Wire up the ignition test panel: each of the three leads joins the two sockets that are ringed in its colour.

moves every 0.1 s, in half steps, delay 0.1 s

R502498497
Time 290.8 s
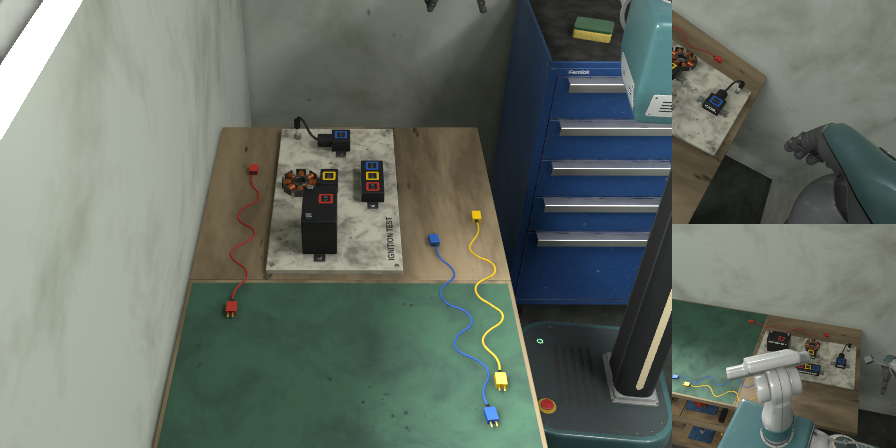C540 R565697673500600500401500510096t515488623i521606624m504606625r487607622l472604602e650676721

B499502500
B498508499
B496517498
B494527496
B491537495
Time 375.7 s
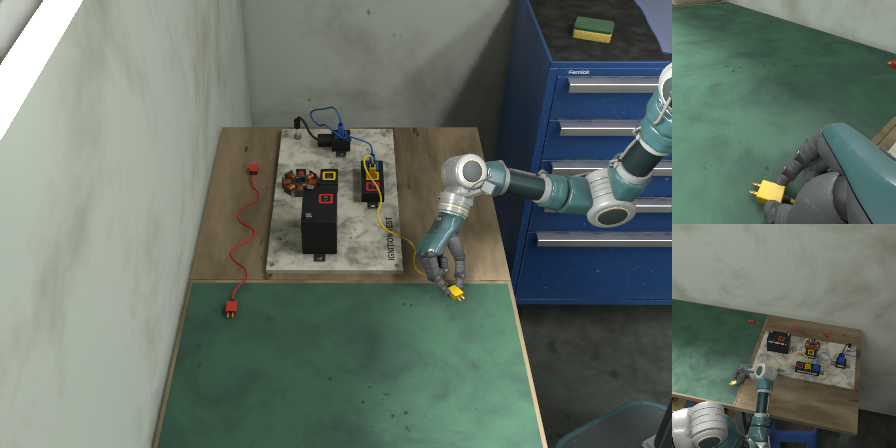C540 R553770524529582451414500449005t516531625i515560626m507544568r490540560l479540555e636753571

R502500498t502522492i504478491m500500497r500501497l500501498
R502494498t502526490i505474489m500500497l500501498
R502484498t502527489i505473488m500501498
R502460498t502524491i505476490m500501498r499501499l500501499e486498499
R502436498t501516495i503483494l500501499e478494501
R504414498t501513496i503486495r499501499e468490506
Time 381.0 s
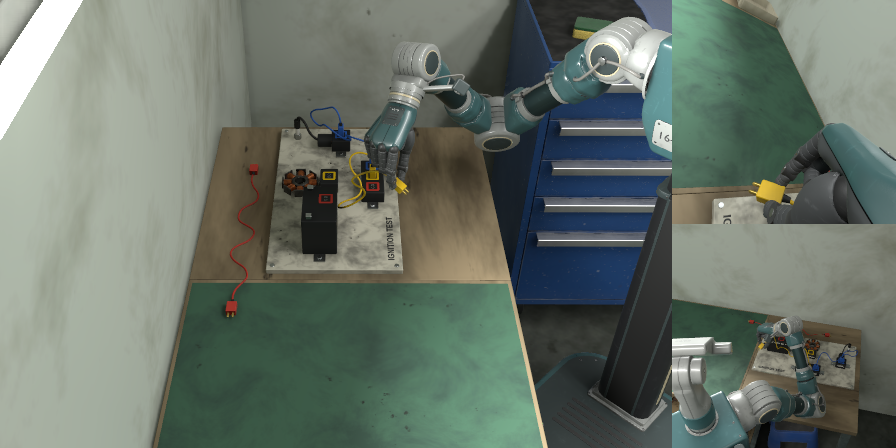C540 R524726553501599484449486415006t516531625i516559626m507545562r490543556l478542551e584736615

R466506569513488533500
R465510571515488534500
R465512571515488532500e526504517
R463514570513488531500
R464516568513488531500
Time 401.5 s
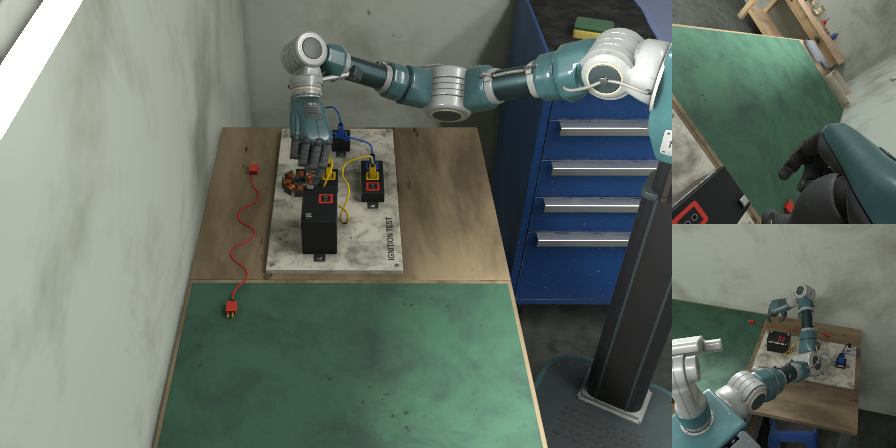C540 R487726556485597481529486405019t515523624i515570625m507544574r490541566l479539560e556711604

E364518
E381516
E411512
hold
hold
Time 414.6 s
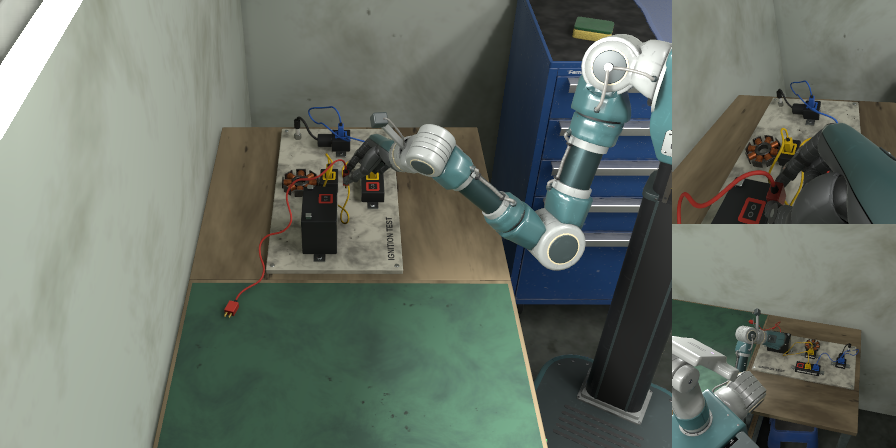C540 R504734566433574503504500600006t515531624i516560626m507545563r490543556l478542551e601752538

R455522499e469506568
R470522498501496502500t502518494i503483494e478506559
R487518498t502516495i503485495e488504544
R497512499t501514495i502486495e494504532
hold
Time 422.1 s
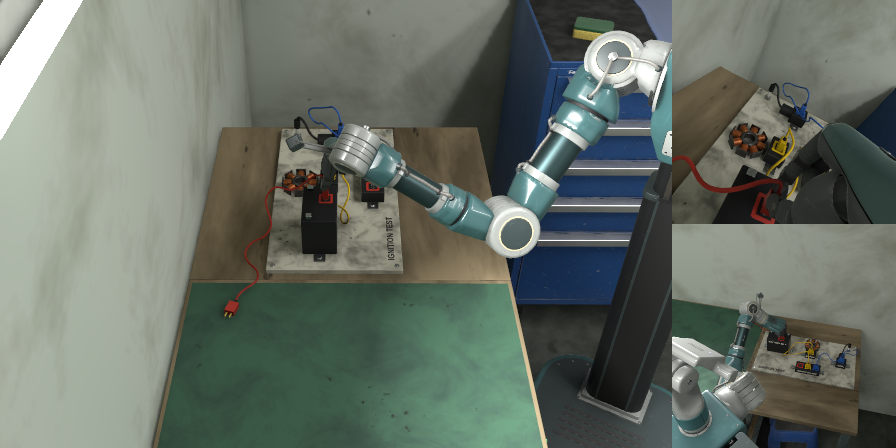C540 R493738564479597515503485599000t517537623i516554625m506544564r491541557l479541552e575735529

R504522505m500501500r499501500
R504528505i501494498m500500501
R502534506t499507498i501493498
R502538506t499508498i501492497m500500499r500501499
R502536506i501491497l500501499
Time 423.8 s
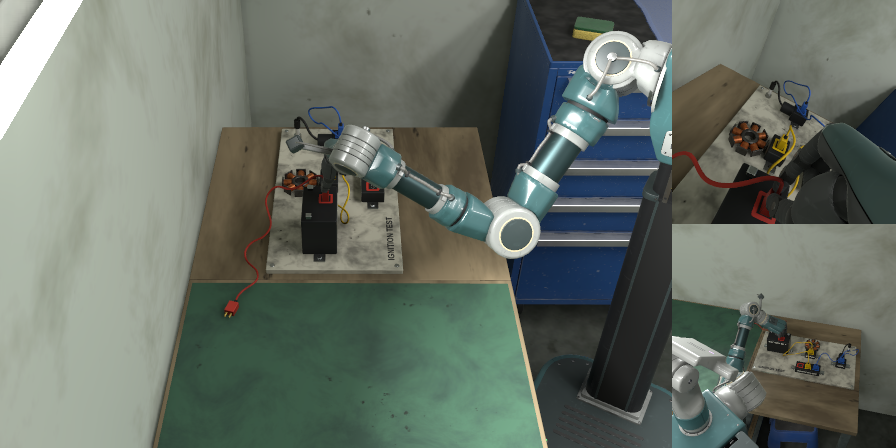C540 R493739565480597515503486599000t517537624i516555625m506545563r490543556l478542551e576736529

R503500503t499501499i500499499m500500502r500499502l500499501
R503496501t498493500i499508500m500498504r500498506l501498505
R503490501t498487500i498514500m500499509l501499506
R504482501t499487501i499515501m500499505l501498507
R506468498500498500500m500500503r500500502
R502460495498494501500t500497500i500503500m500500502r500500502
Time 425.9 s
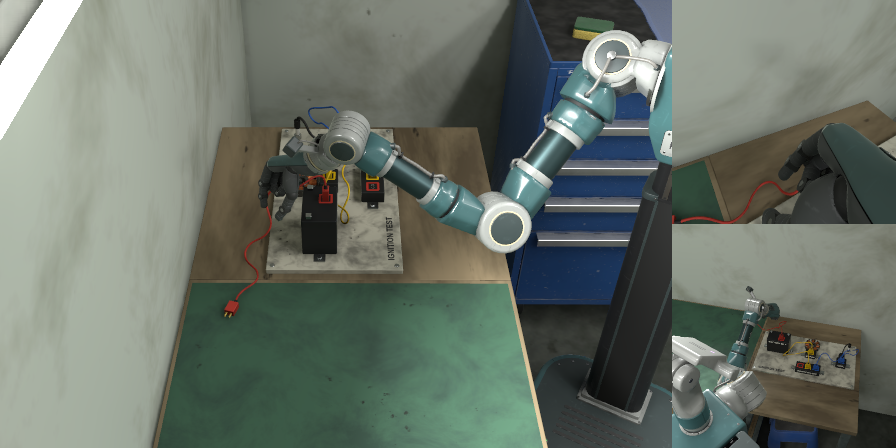C540 R467737541470591472433501574018t515524624i515570625m507543574r490541566l478539560e572733529

R457536462490466508500
R461542463490466508500
R465546466488466508500
R470552470490466508500
R474554475490468508500
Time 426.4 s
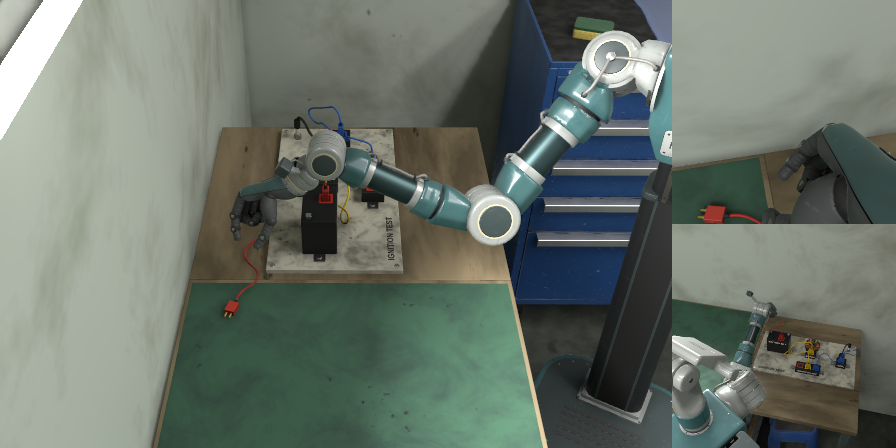C540 R456748530475586455414501550018t515524624i515570625m507543574r490541566l478539560e569733535

R481554481491472505500
R488548485493476505500
R495536491495484504500
R498524494497490503500
hold
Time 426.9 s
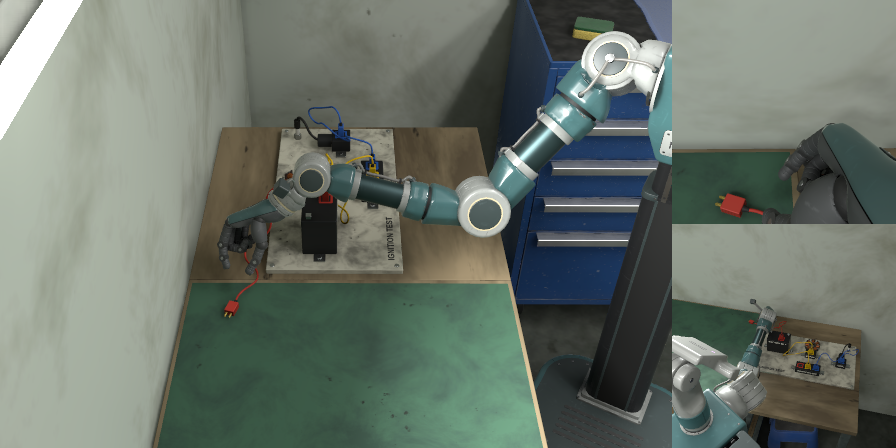C540 R452759526482582446405500532018t515524624i515570625m507543574r490541566l478539560e566734542

hold
hold
hold
R502504493
R500508483
R499514466500498500500
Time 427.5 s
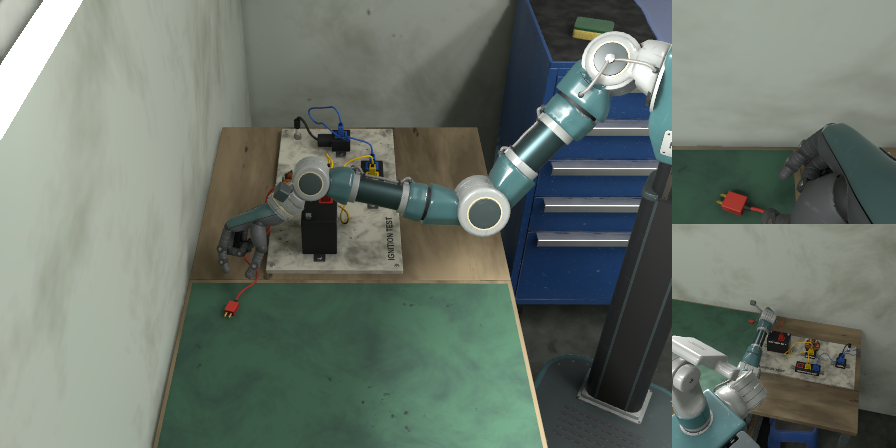C540 R452761524482582446405500531018t515524624i515570625m507543574r490541566l478539560e566734543

R497520455500496500500
R497524455
R497524463500498500500
R500526477
R500526489
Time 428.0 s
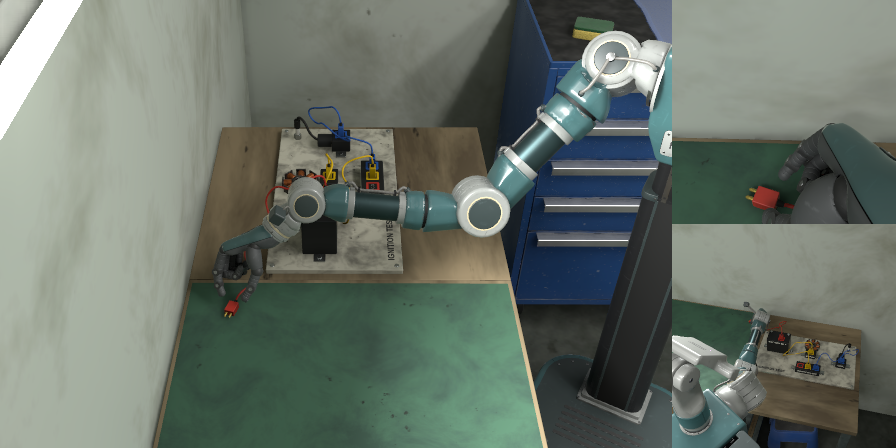C540 R450767514484582445404500528018t515524624i515570625m507543574r490541566l478539560e565732540

R501520497
R502512499
R504504501
R504502501
hold
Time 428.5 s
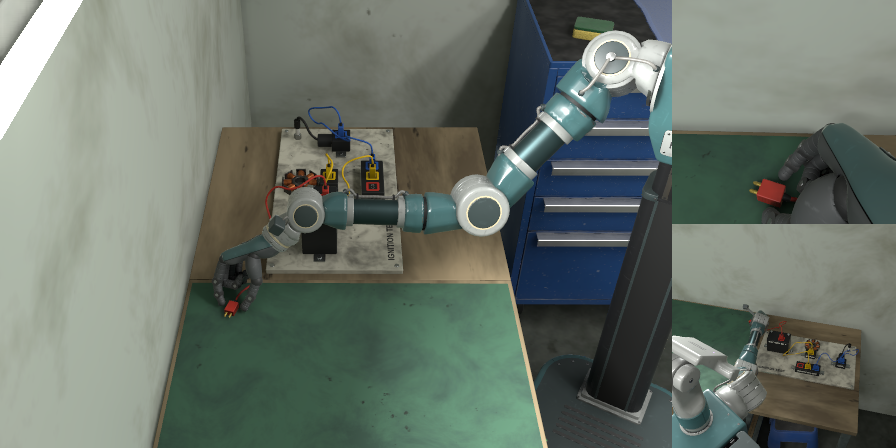C540 R450771513484582445404500528017t516524624i515570625m507543574r490541566l478539560e564732540

Rt499499501
hold
Rt499504500i500496500
R504500499500498500500t499505500
R503500497t499505500i500496500
Rt499505500i500495500
R502500499501500502500t499505500
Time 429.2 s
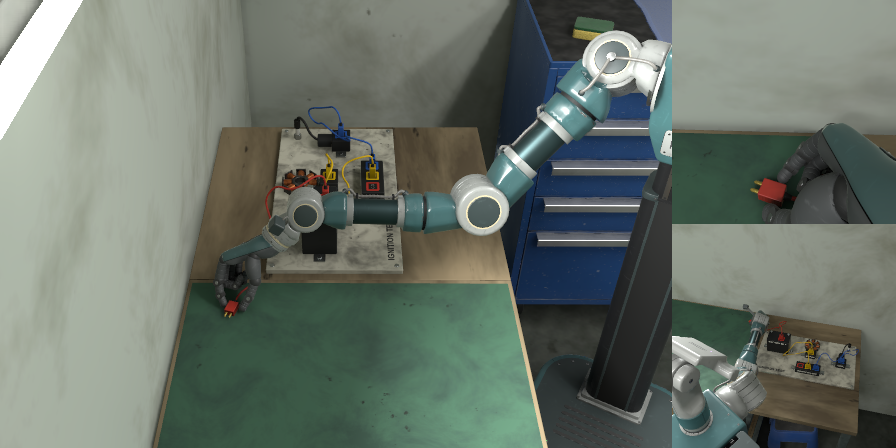C540 R450771513485582445404501528012t516528625i515566625m507543574r490541566l478539560e564732540

R503500501t498505500i500495500
Rt498505500i500495500
Rt498502499i500499499
Rt499508497i501493497r500500499l500500499
R503498501t500515495i503487495m500500497r500500497l501500497
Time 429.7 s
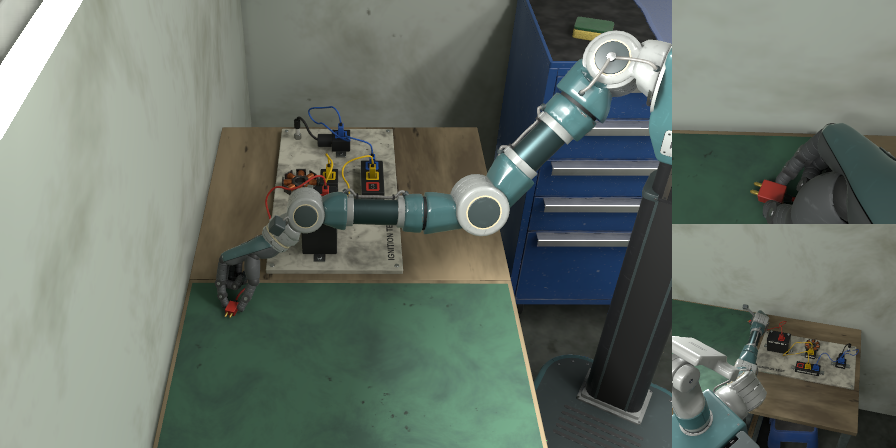C540 R450771513484582445404500528007t517531625i515562625m507543574r490541566l478539560e564732540

R503492501t501523491i504479492
R504478501t500522492m500500497r500500497
R507452502501498502500t500513496i501487496m500500497r500500497l501501497
R508428506t501510498i500489497m500500497
R512408509506494504500t502510497m500500497r500500497
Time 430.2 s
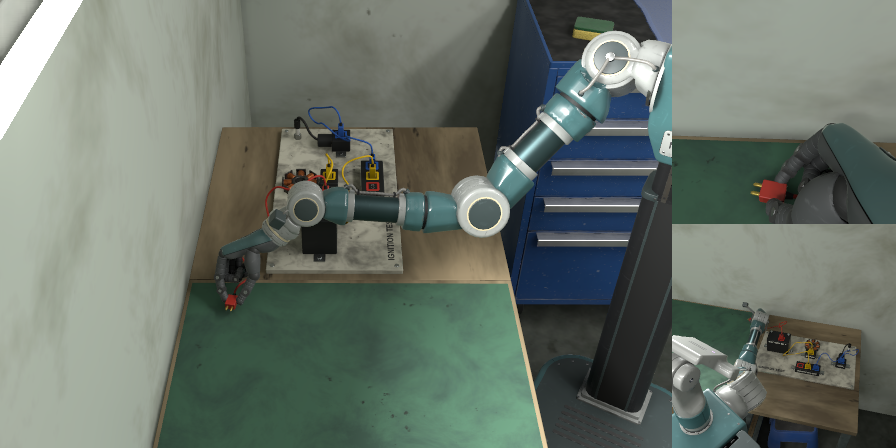C540 R450765513484582445404499527005t515533624i516562625m507543570r490541562l479539556e565732540

R517400511512490509500m500500497r500500497l500500498
R523398517517484513500m500500497l500500498
R528404524521478516500t502512496i502488496m500500497r500501497l500500498
R532410531523476517500t502515495i503485495m500500497l500501498
R536418536526474519500t502517494i503483494m500501498
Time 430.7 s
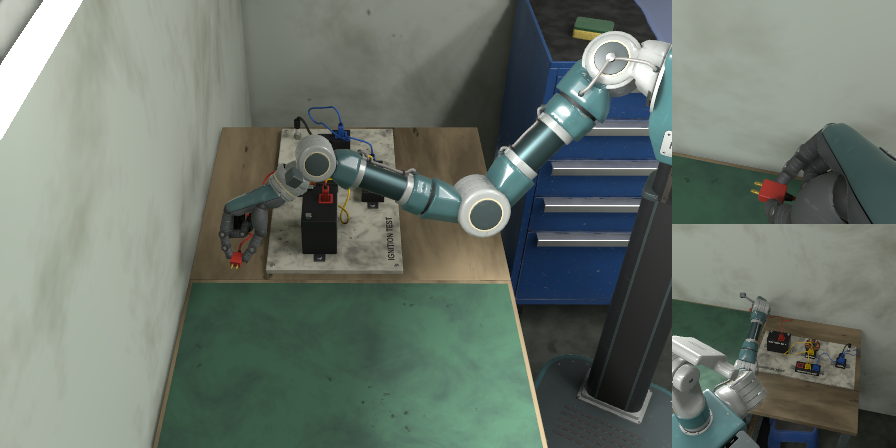C540 R455741518482587454402487514005t516533624i515561625m507544565r490541558l479540553e565732540

R541422538526474519500t502519493i503480492r499501499
R545430543526474519500t502522492i503478491m500501499l500501499
R549436548526476519500t502524491i504476490r500501499
R552444552526476519500r500501499
R553450555526474519500
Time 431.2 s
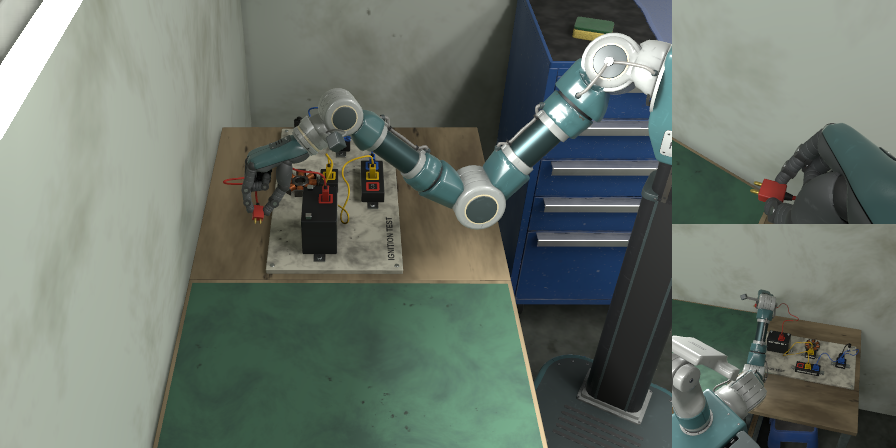C540 R465724530475592470405471488005t516533624i519561625m507545563r490542556l478542551e565735550

R557456558526474519500t504523491i498476489
R558464562524474519500t507523491i496476489
R561470563524476519500t509523491i496476488
R561476565526476519500e518514557
R561482565526476519500t511523490e522514556
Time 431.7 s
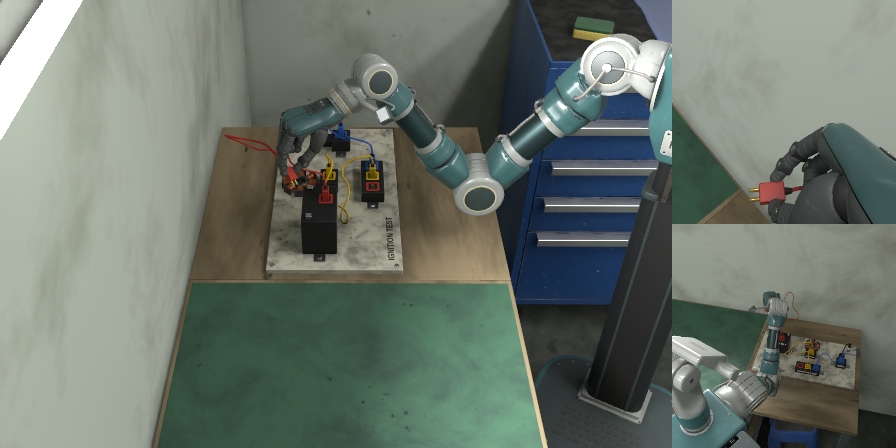C540 R479714546464592484417461461004t513534624i522560625m507545563r490543556l478542551e568740566

R563490565525474517500e528514556
R562494567525474517500t508525490i500477490e533514556
R562500567526476519500
R561508565526476519500t501525490i502478490
R561514563526476519500t497524491i504479491
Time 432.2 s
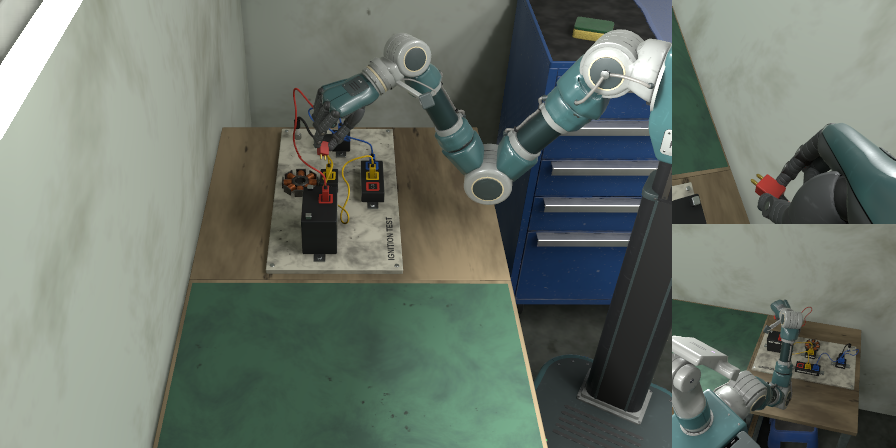C540 R493712563452587496435461435004t525534624i516560625m507545563r490543556l478542551e576744579

R558518562525476517500
R555524559525476517500t495523491
R552530558526474519500e562518531
R549536555526474519500
R546542552526476519500t496520492i504480492
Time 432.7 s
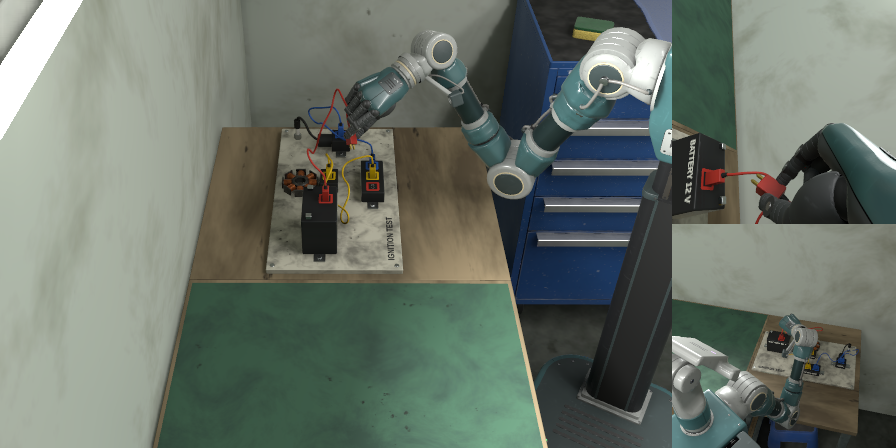C540 R507718579438578502457469415004t523534624i516561625m507545563r490543556l478542551e591749590

R542546547526476519500t495518494i503481493
R539552544526476519500t494511497i501488496r500501499
R534558537526476519500t495509497i500489496
R530562532526476519500t498510497i502490497e564510501
R524564526523478517500
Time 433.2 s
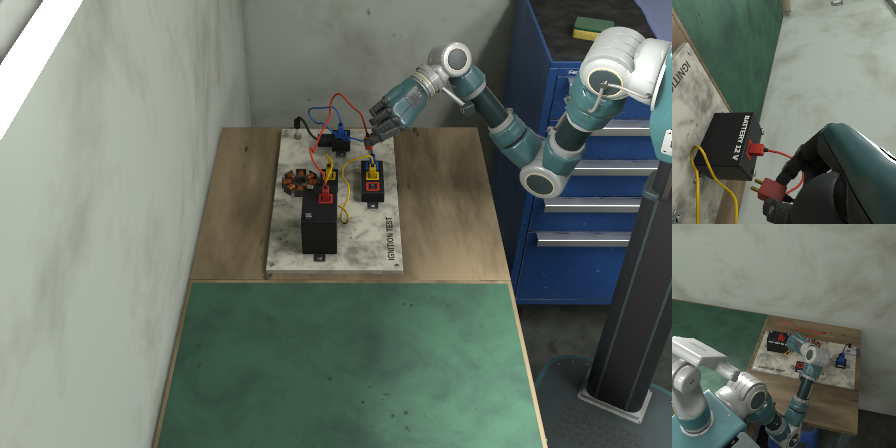C540 R517730590425566504481484403006t517532624i515561625m507545563r490543556l478542551e610752594

R517564519522480514500
R512560511519484512500
R509552507514486510500
R505540502509490507500
R503526501506494504500
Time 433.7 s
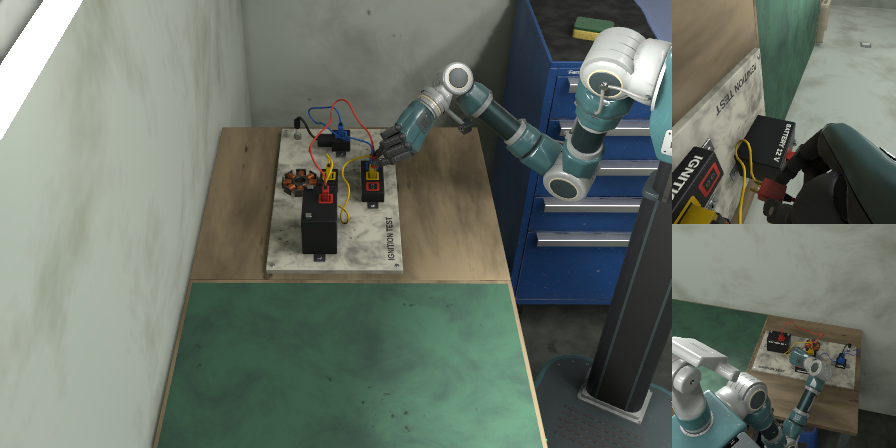C540 R520745594418557502497498400006t517532624i516561625m507545563r490543555l478542551e623754593

R502512499
hold
hold
hold
hold
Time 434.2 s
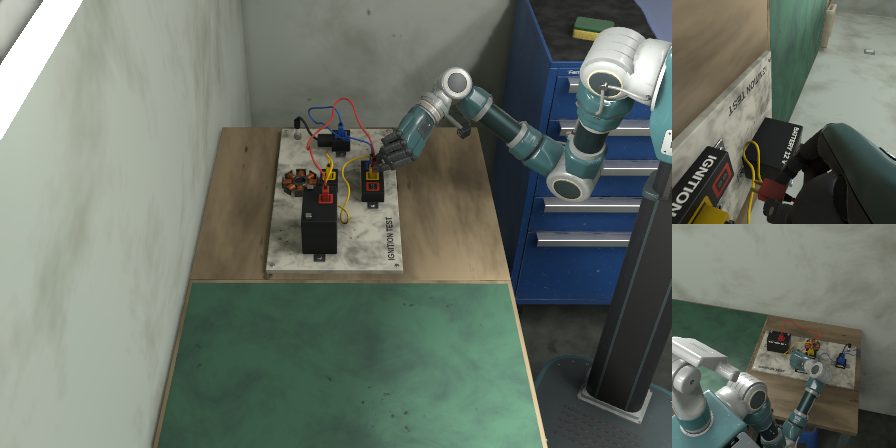C540 R520747594417556501498500400006t517532624i516561625m507545563r490543555l478542551e624754593

R501500497
R501500496
hold
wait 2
R501510502502498506500t501513496i502487496
R501522504501498510500e507504483
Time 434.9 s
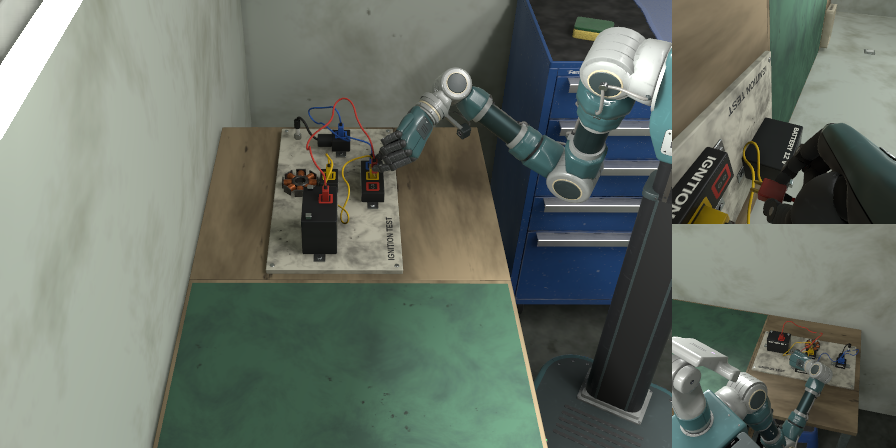C540 R520747594417556501499500400006t517532624i516561625m507545563r490543555l478542551e624754592

R499532504500496513500e511506477
R499534504500496511500t500514496e510506480
R499528503500498506500
R502518499
hold
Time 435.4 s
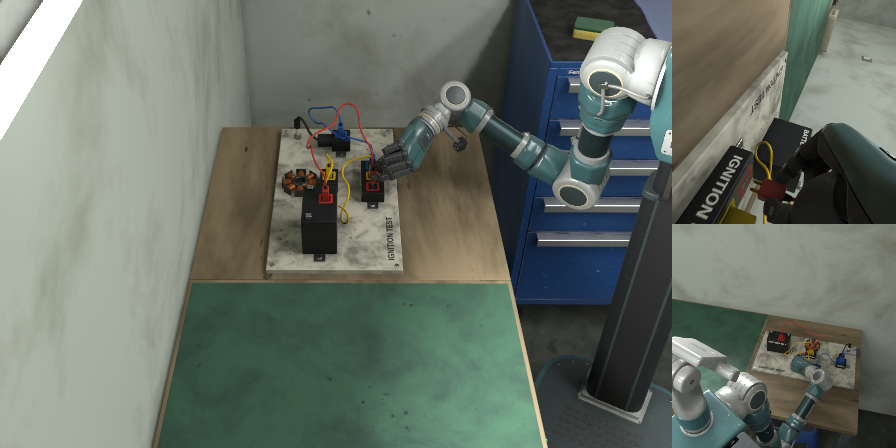C540 R519754595413549499501500400006t517532624i516561625m507545563r490543555l478542551e627755588

hold
hold
hold
hold
hold
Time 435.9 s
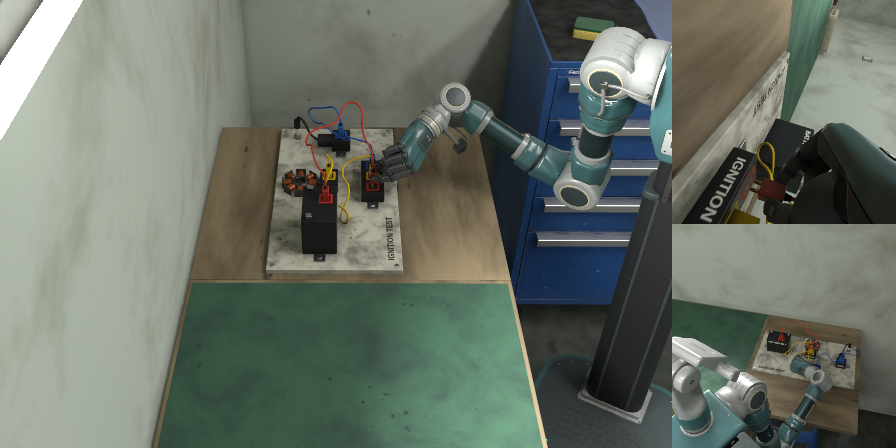C540 R520755595413549499501500400006t517532624i516561625m507545563r490543555l478542551e627755588

hold
hold
hold
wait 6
R500502500
R500504500
